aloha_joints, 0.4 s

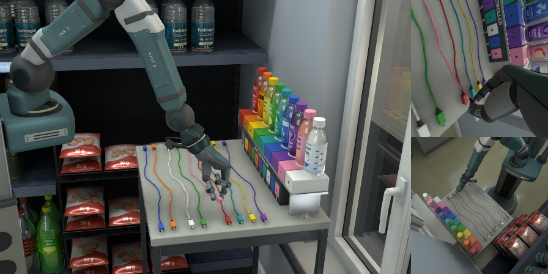R joints 42 42 117 -14 -52, 438 -364 76, -20 -46 -87, 98 -4 -20, 1, tips 15 36 124, 16 59 125, 6 45 66. Torso joints 733. Base. Camera -174 -1384 752, 45 80 -39, 87 -48 1
[0.733, 0.730, 2.046, -0.253, -0.904, 0.01, 0.015, 0.036, 0.124, 0.016, 0.059, 0.125, 0.006, 0.045, 0.066, 0.733, 0.000, 0.000, 0.000]

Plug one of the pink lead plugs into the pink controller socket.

[0.682, 0.706, 1.996, -0.098, -1.166, 0.00, 0.016, 0.044, 0.121, 0.017, 0.052, 0.123, 0.006, 0.045, 0.063, 0.733, 0.000, 0.000, -0.001]
